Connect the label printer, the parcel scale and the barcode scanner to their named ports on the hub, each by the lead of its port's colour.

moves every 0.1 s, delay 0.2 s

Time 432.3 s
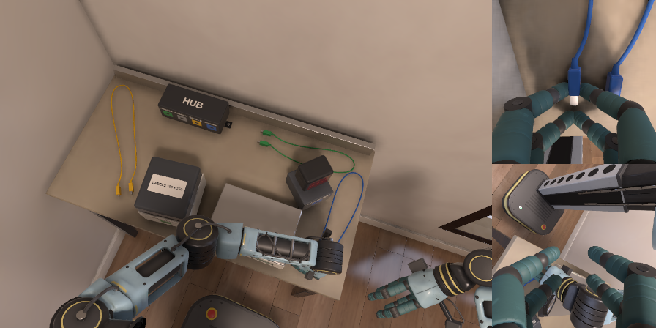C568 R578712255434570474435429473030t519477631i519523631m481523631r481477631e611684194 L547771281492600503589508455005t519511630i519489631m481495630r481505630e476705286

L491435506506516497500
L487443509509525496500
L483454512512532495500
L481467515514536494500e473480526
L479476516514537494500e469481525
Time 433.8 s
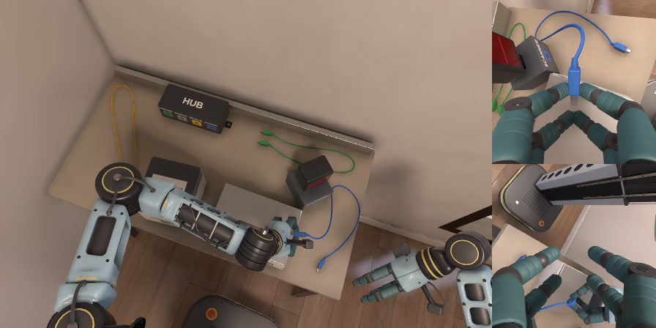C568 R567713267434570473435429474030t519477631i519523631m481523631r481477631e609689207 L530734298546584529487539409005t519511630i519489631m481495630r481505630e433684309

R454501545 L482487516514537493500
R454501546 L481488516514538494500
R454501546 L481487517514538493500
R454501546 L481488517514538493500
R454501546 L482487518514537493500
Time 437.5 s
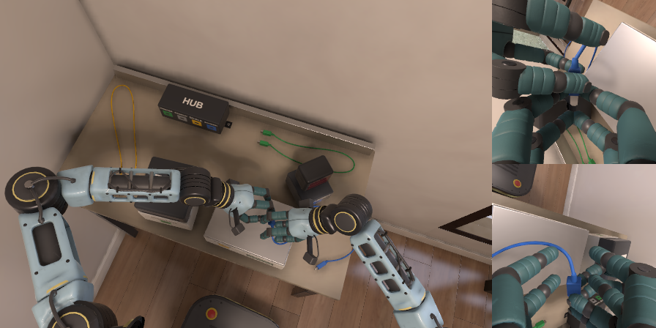C568 R520723296432574500426432502029t519478631i519522631m481523631r481478631e595699231 L517724310574567496434571474005t518511630i519489631m481495630r481505630e402674302

Rt500505500i500495500m500495500r500505500
Rt500505500i500495500m500495500r500505500
Rt500505500i500495500m500495500r500505500
Rt500505500i500495500m500499500r500505500
Rt500505500i500495500r500501500
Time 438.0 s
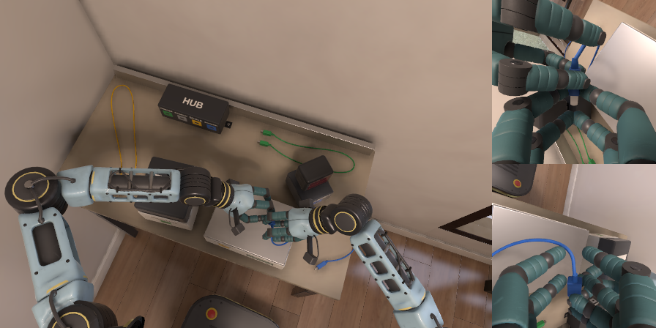C568 R520723296432574500426432502013t519485631i519515631m481516632r481485631e595699231 L517724310574567496434571474005t518511630i519490631m481495630r481505630e402674302

Rt500505500i500495500
Rt500506500i500495500
Rt500506500i500495500
Rt500506500i500495500
Rt500507499i500494499
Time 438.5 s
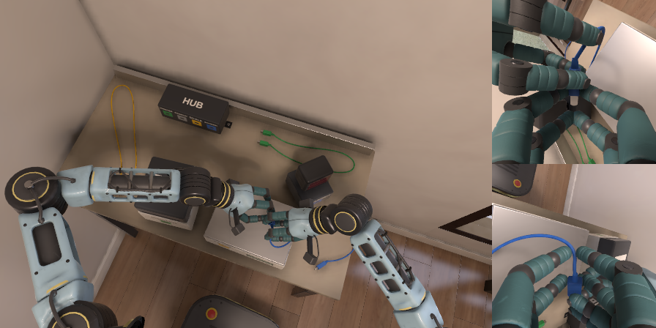C568 R520723296432574500426432502002t519491632i519509631m481517632r481485632e595699231 L517724310574567496434571474005t518511630i519490631m481495630r481505630e402674302

Rt500504498i500497498m500498499r500502499
Rt500518490i500475486m500476489r500524489
Rt500530479i500458468m500459473r500541472
Rt500538469i500451450m500451456r500549455
Ri500451451m500452457
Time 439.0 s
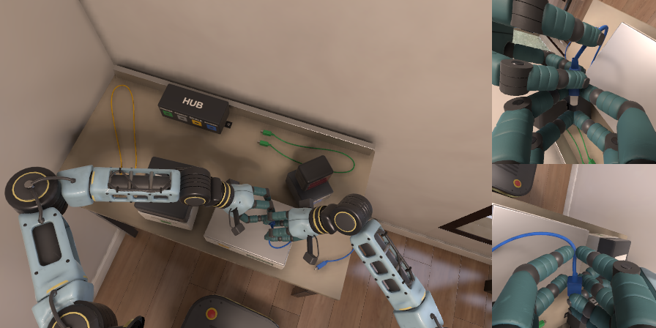C568 R520723296432574500426432502000t519493632i519509632m481514631r481488631e595699231 L517724310574567496434571474005t518511630i519489631m481495630r481505630e402674302

hold
Rt500535472i500454453r500547456
Li500532479
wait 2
Lt500490496i500518491m500516491r500484491
Lt499500500i500500501m500499500r500499500
Lt500502500i500498500m500498500r500502500
Lt500504500i500496500m500496500r500504500
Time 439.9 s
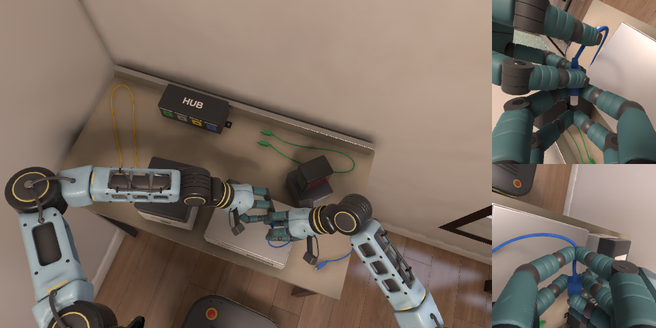C568 R520723296432574500426432502000t519496631i519506631m481514631r481488631e595699231 L517724310574567496434571474007t518512630i519489631m481494631r481505630e402674302

Lt500510500i500490499m500487500r500514500
Lt500512500i500489499m500487500r500514500
Lt500506501i500493500m500489500r500512500
Lt500501501
Lm500497500
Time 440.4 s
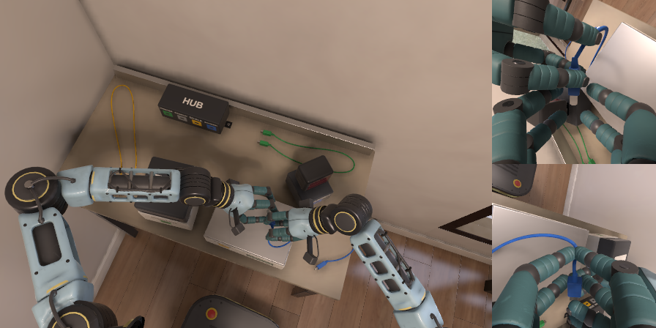C568 R520723296432574500426432502000t519496631i519506631m481514631r481488631e595699231 L517724310574567496434571474029t518523631i519478631m481480631r481520631e402674302

hold
L497497500
L491493504
R509499499501499498500 L484487507
R524497501503497495500e508490496 L478483508
R539503503506495490500 L474478507
